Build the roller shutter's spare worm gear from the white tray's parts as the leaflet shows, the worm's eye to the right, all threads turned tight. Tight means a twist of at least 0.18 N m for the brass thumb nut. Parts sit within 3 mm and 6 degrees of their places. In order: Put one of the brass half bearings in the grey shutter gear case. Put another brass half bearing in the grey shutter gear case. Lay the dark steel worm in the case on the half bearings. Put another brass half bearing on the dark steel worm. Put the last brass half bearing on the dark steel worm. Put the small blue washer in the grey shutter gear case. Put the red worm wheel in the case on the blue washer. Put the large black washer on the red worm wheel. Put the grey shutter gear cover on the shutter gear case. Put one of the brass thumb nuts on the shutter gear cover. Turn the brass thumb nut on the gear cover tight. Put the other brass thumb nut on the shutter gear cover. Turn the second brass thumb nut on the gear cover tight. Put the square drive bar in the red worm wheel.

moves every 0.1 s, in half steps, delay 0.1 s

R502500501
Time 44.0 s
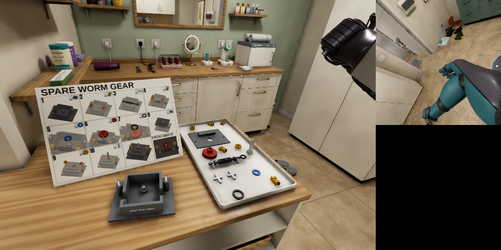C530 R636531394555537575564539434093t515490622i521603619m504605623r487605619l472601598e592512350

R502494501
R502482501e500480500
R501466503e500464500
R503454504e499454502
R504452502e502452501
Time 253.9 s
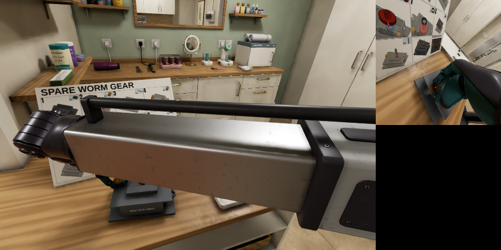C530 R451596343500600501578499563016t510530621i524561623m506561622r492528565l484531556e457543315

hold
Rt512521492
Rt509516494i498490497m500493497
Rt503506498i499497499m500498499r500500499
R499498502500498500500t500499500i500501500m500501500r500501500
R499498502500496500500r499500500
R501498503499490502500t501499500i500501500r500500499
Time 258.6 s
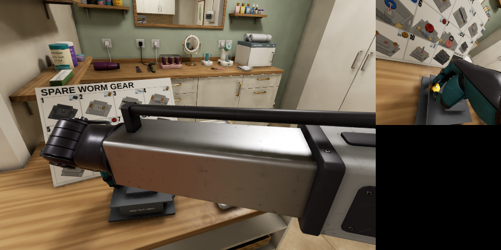C530 R451595344500600500523500597016t508531621i525562623m506561623r492528565l483531557e473543309

R499498502499478502500t501500500i500499500
R500500500500464500500t507500501i499501500r499503512l499501513
R502500501500470500500t508509499i499499500m500494498r499502511
R502498501500482500500t507517495i498494499m500490496r499501505l500501507
Rt504524491i498489497m499487494r500499496l501500497
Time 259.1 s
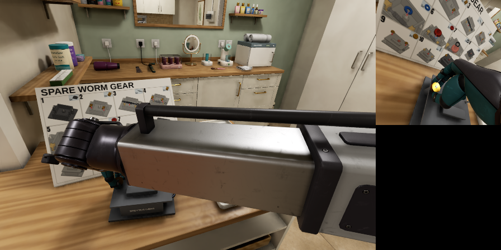C530 R451595344500600500505500600019t510529622i524564623m506563624r492529572l483531563e478542308

R501500503m499487494r500499496l502500496
R501500503499500502500i498489497m499486494r500499496l502500496
R501498503t504522492r500499496l501500496
R501498503500502500500m500487495
R501498503500506500500t503522492r500499496l500499496
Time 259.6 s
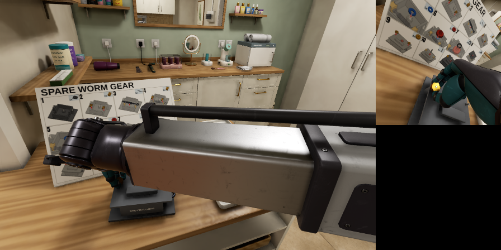C530 R451595344500600500500500600016t511531621i523562623m506561623r492529572l484531562e479542309

R502498501500512500500i499491498r500499496l500500497
R502498501500520500500
R502500501500542500500r500500496
R502500501499562502500t504520493i499492498m499487495l501500499
R502500501498572499500t504517494i499494498m499488495
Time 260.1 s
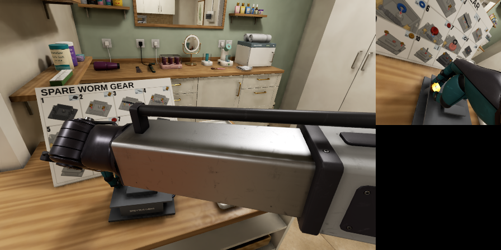C530 R451595344500600500518500598015t508532621i524562623m506562624r492528567l483531558e474543308

R502498501498572499500t507519493i498493498m499487494r500501497
R502498501500548500500t509520493i497491498m500487494
Rt511519493
Rt513519493l500500501
R498498504498500499500i498490497
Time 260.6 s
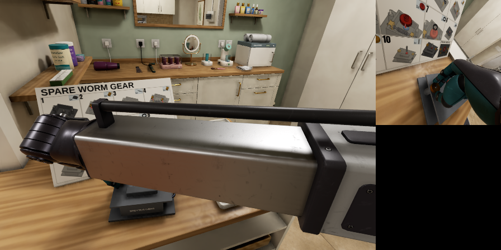C530 R451595343499600501561500579011t504535620i524562623m507560623r492529564l484531556e462543312

Ri498492498m498489495
R499498502500494500500t512513496i499496499m499494497r500500502l500500502
R499498502500490500500t510500500i500504500m499504499r499501505l500500505
R498496504499492502500t508489502i500510501m500512500r499502513l499501509
R500498504499496502500t508487502i500511500m500513500
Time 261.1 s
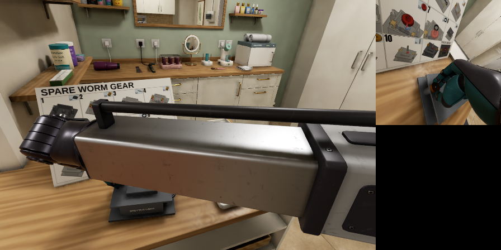C530 R451596343500600500559499581013t505534620i524564623m506561623r492529566l483531558e462543311

Rt509488502i500508500r500502507
Rt505494500i500503499m500504500r500501503l500501506
Rt502499500
R502498501i500499500m500499500l500501505
Rl500500502
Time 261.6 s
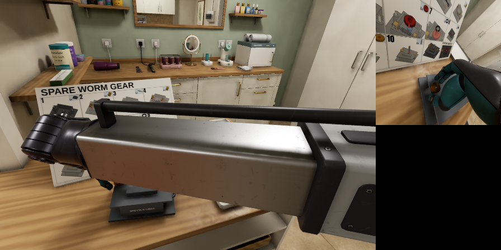C530 R451595344500600500557500582038t516521622i524574623m506574623r491531578l482532569e463543312

hold
R502496501
R502488501
R503478504t500499500i500501500m500501500
R504466505500496500500
R507454504501492503500
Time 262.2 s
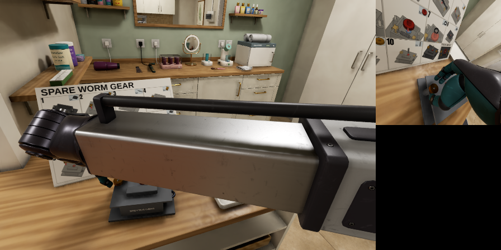C530 R451592344500600500557500582037t515522622i524573623m506573623r491531579l482532570e463541312

R519440510504486509500
R533428520509478514500
R547434527510472515500
R556448532514470516500
R564466534516470517500
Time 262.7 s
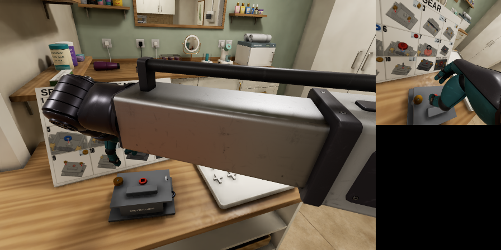C530 R458576348489599506540499591038t515521622i524574623m506574623r491531579l482532570e477528311

R564476536517470516500
R563484535517470511500
R563490535518472509500
R560494536520470506500
R559494538520470504500
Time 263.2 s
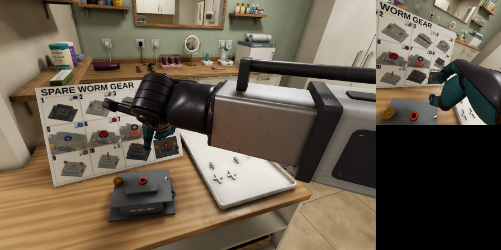C530 R474571358475596516514488598038t515521622i524574623m506574623r491531579l482532570e507527312

R557496542520470501500
R552496543518470500500
R547496548519468499500
R545498551519468494500
R539498555516470491500
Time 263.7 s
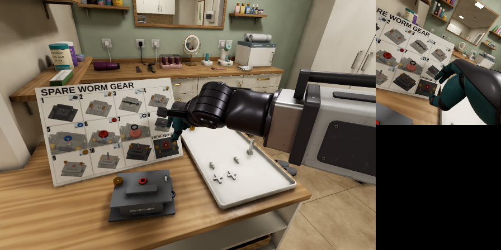C530 R488570370470592524484470594038t515521622i524574623m506574623r491531579l482532570e531531318

R533498558515470490500
R532500560515468490500
R533502558515468490500
R530502559513470489500
R525502563512470486500
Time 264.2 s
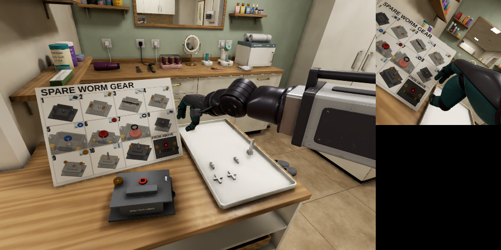C530 R496570385471592528454461580038t515521622i524574623m506574623r491531579l482532570e544533332

R522502566512468486500
R517504566510468485500
R514504568507468483500
R511504569503468481500
R508502570500468482500
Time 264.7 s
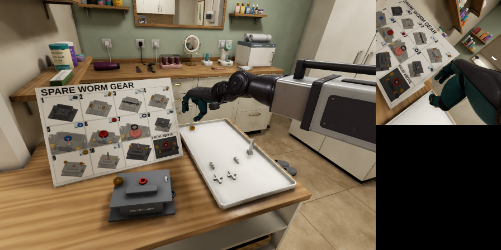C530 R501571403477593528428464559038t515521622i524574623m506574623r491531579l482532570e550533353

R506504569498468483500
R507506572494468481500
R507506572492470480500
R506510574491470482500
R507518572488472485500
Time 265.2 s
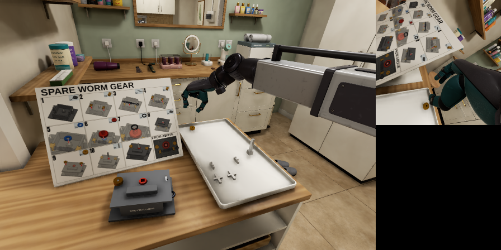C530 R502573421487597518408481535038t515521622i524574623m506574623r491531579l482532570e549529381

R507530572484472483500
R506542569483472484500
R505556555486474488500
R504562536488478489500
R503550520492484494500
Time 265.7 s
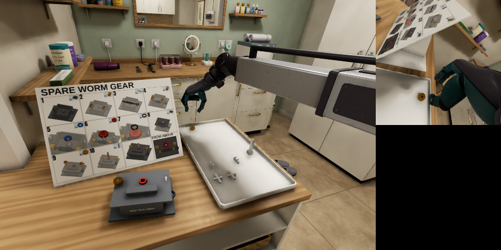C530 R503583437497600504401496514038t515521622i524574623m506574623r491531579l482532570e544533412

R502536508495490497500
R502518501
hold
hold
hold
hold
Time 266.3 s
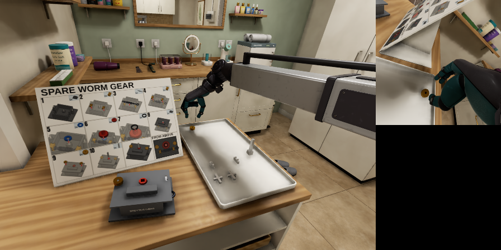C530 R504591439500600500400500505038t515521622i524574623m506574623r491531579l482532570e543539419

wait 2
R502514501
R502530501
R504546502
R504554502
R504548502
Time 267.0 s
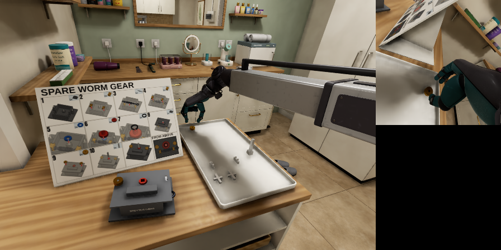C530 R504597439500600500400500505038t515521622i524574623m506574623r491531579l482532570e543545419

R502536501
R503524499
R503518499
R502508501
hold
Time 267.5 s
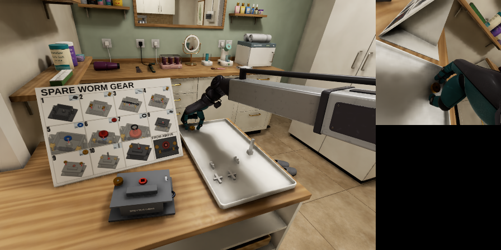C530 R504607439500600499400500505038t515521622i524574623m506574623r491531579l482532570e543553419

Rt500502500i500498500m500499500
Rt500505500i500495500m500495500
Rt500505500i500495500
Rt500505500i500495500m500495500
Rt500504500i500495500m500495500
Rt500504500i500495500m500495500
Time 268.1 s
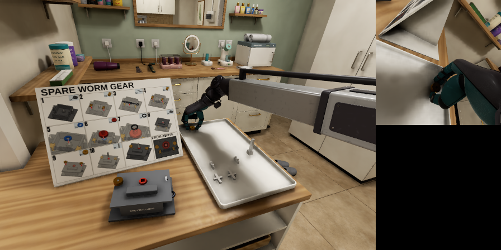C530 R504607439500600500400500505028t515526622i524569623m506569623r491531579l482532570e543553419

Rt500504500i500494500m500495500
Rt500504500i500494499m500495500
Rt500499500i500497500m501500500
Rt500507498i499497500m500497499r500500498
Rt501515495i499495499m500495497r500499496l501500497
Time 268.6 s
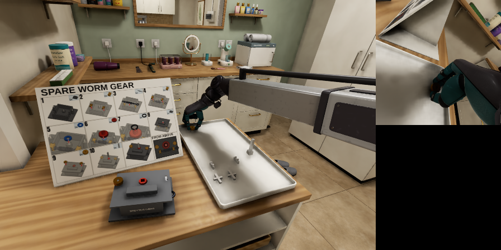C530 R504607439500600500400500505021t515528623i524563623m507564623r491531579l482532570e543553419

Rt502520493i498492498m499491496l502499496
Ri499491498r500499496
R502496501i499490498m499490497r500499496l502499496
R502490501r500499496l501499496
R502484501r500499496l501499496
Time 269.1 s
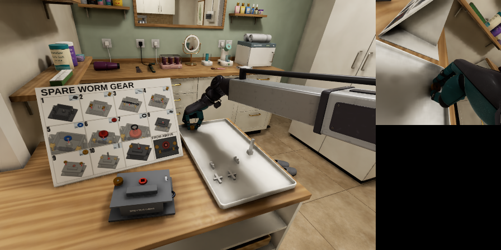C530 R504606439500600500400500505017t515531622i524562623m506563623r492530574l483531565e543553419

R502482501m500491496r500499496l501499496
R503480499r500499496
R503480499
Rr500499496l500501498
R502496501
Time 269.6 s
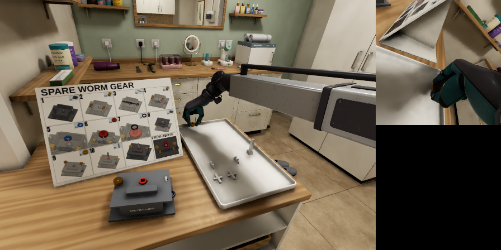C530 R504602439500600500400500505017t515530622i524561623m506563623r492528569l484529560e543549419

Rr500500496
Rr500500497l500501499
hold
Rr500500497
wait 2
R502480501
R502460501
R501436498502500501500
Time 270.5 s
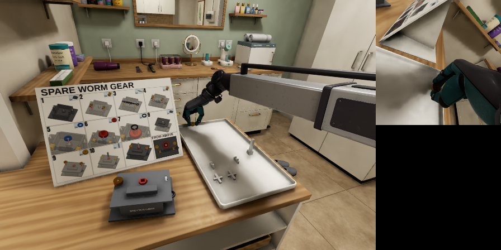C530 R504600439500600500400500505017t515530622i524561623m506563623r492528565l483531557e543547419

R501418494504498502500
R501408476511494508500
R503410456520492513500
R504424432527492517500
R502442415528490519500
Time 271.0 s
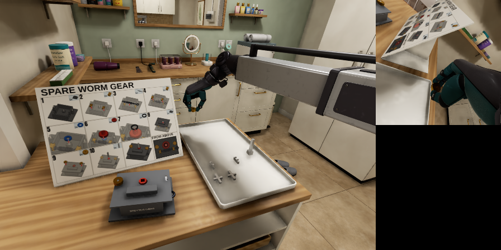C530 R504581436496600506400496503017t515530622i524561623m506563623r492528565l483531557e546530411

R502464402526488519500
R502476397523486517500
R499484395516484513500
R496488396511484508500
R491492398504484505500
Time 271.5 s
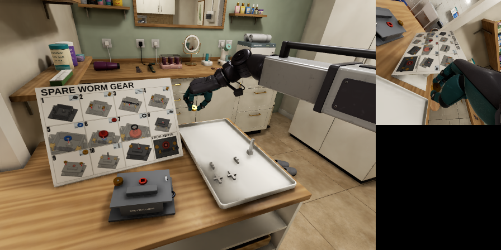C530 R503569409477593529403480487017t515530622i524561623m506563623r492528565l483531557e554527379

R486494398500484500500
R483498400496484498500
R477502402493484496500
R467506404489484492500
R461508407485486485500
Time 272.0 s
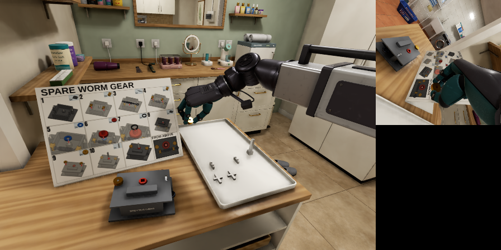C530 R498568380472592527406480473017t515530622i524561623m506563623r492528565l483531557e552526357

R456516411481486481500
R454526417478486477500
R456544425479488475500t503519493r500501498
R461558436481490476500
R473562456483490480500
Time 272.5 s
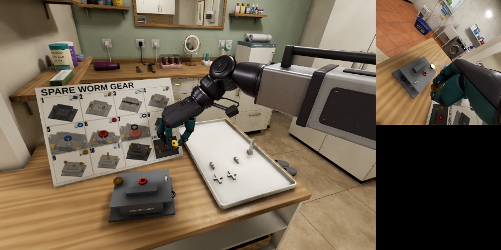C530 R487575355488599509407492464017t515530622i524561623m506563623r492528565l483531557e536527347

R486560479489494487500
R496546491493496492500
R501528498
R502514501i497491497
hold
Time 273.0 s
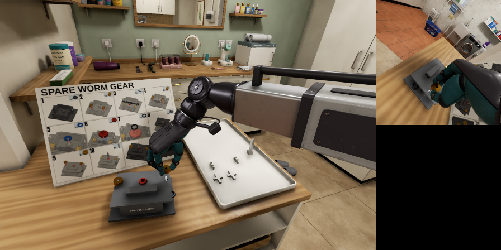C530 R483589348500600500409500459017t516530622i524561623m506563623r492529564l483531556e526536346

hold
hold
hold
hold
hold
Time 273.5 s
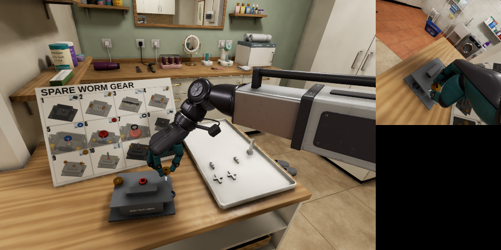C530 R483589348500600500409500459017t516530622i523562622m506563622r492529564l483531556e526537346

Rt501518494i499490498
hold
hold
hold
R501506503
R498514504
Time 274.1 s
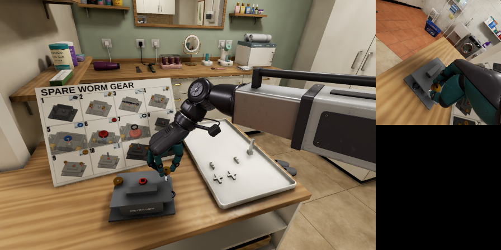C530 R483589348500600500409500459017t516530622i523561623m506562622r492529564l483531556e526537346

R499516502
R502512501
R504508502
R504510502
Rt501519493
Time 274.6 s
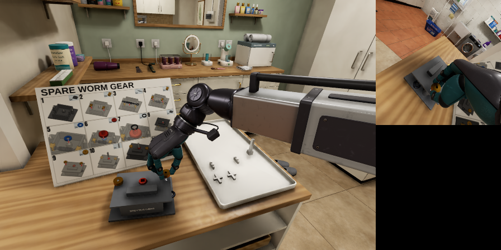C530 R483593348500600500409500459017t515530622i523561623m506562622r492529564l483531556e526540347

hold
hold
hold
R501504503
R501510503500506500500t501517494i499492498m500492497
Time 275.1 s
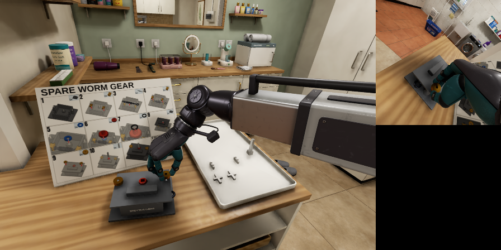C530 R483594348500600500409500459017t515530622i523561623m506563622r492529564l483531556e526541347

R502508501500544500500t501516494i499493498m500493497
R502500501500584500500t501516495m500494498
R502500501500604500500t502515495i499494499
R502500501500608500500
R500500500502604501500
